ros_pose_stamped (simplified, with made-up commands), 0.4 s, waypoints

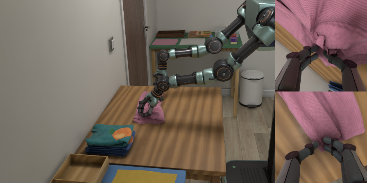R 641 -125 38, 10 10 -99, 84 -54 3, 11, tips 0 -15 145, 12 13 146, -12 14 147. L 729 167 26, 56 -11 -82, -48 76 -43, 11, tips 0 14 145, 12 -14 147, -12 -14 147. Base. Camera 488 1775 861, 15 -91 -39, -99 -13 -7
right_pose: {position: {x: 0.6414, y: -0.1249, z: 0.0384}, orientation: {x: -0.875, y: -0.479, z: -0.070, w: 0.020}}
right_gripper: {position: 0.0112}
right_thumb: {thumb_x: 0.0000, thumb_y: -0.0146, thumb_z: 0.1453}
right_index: {index_x: 0.0115, index_y: 0.0135, index_z: 0.1463}
right_middle: {middle_x: -0.0115, middle_y: 0.0139, middle_z: 0.1466}
left_pose: {position: {x: 0.7287, y: 0.1669, z: 0.0262}, orientation: {x: -0.309, y: 0.903, z: -0.151, w: 0.259}}
left_gripper: {position: 0.0111}
left_thumb: {thumb_x: 0.0000, thumb_y: 0.0142, thumb_z: 0.1450}
left_index: {index_x: 0.0115, index_y: -0.0138, index_z: 0.1466}
left_middle: {middle_x: -0.0115, middle_y: -0.0141, middle_z: 0.1467}
base: {forward: 0.0000, left: 0.0000, turn_left: 0.000}

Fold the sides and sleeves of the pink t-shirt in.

right_pose: {position: {x: 0.6429, y: -0.1230, z: 0.0197}, orientation: {x: -0.875, y: -0.479, z: -0.070, w: 0.020}}
right_gripper: {position: 0.0117}
right_thumb: {thumb_x: 0.0000, thumb_y: -0.0149, thumb_z: 0.1451}
right_index: {index_x: 0.0115, index_y: 0.0138, index_z: 0.1464}
right_middle: {middle_x: -0.0115, middle_y: 0.0145, middle_z: 0.1462}
left_pose: {position: {x: 0.7278, y: 0.1670, z: 0.0225}, orientation: {x: -0.309, y: 0.903, z: -0.151, w: 0.258}}
left_gripper: {position: 0.0170}
left_thumb: {thumb_x: 0.0000, thumb_y: 0.0201, thumb_z: 0.1470}
left_index: {index_x: 0.0115, index_y: -0.0137, index_z: 0.1467}
left_middle: {middle_x: -0.0115, middle_y: -0.0136, middle_z: 0.1470}
base: {forward: -0.0001, left: 0.0000, turn_left: 0.000}
